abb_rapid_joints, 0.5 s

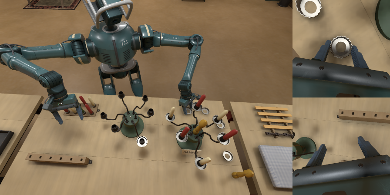R joints 134 59 -121 112 -86 73 50, 488 -282 243, 42 0 -91, -1 -100 0, 85. L joints 99 68 -120 105 -119 59 75, 496 402 22, 38 20 -90, 45 -89 0, 55. Torso joints 336. Base. Camera 851 -12 846, -54 16 -83, 27 96 1
T_ROB_R: MoveAbsJ [134.1,59.4,-121.1,112.1,-86.3,73.1,49.9], vmax, fine, tool0;
T_ROB_R: g_MoveTo 85.0;
T_ROB_L: MoveAbsJ [99.4,68.2,-120.4,105.2,-118.9,59.2,75.4], vmax, fine, tool0;
T_ROB_L: g_MoveTo 55.2;
Set_torso [336.3];
Set_base [0.0,0.0,0.0];

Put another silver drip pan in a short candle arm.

T_ROB_R: MoveAbsJ [134.0,59.4,-121.2,112.1,-86.4,73.0,50.0], vmax, fine, tool0;
T_ROB_L: MoveAbsJ [110.0,73.1,-116.3,120.0,-113.4,73.6,75.8], vmax, fine, tool0;
T_ROB_L: g_MoveTo 49.2;
Set_torso [337.7];
